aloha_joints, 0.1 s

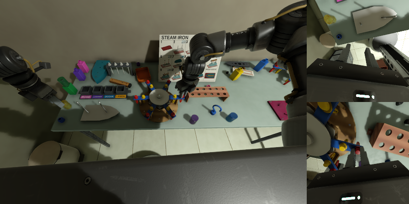R joints 100 27 -116 109 -67 2 -36, 490 -201 922, 0 0 -100, 45 -89 0, 15. L joints 126 59 -126 126 -77 12 -56, 409 400 1033, 0 0 -100, -48 -87 0, 44. Torso joints 764. Base. Camera 120 -5 1446, 54 -4 -84, -7 -100 0
[2.207, 1.038, -2.190, 2.206, -1.345, 0.211, -0.983, 0.40, 1.749, 0.466, -2.027, 1.897, -1.164, 0.035, -0.633, 0.13, 0.764, 0.000, 0.000, 0.000]

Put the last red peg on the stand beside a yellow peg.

[2.207, 1.038, -2.190, 2.205, -1.345, 0.211, -0.983, 0.40, 1.750, 0.467, -2.027, 1.897, -1.164, 0.036, -0.632, 0.27, 0.764, 0.000, 0.000, 0.000]
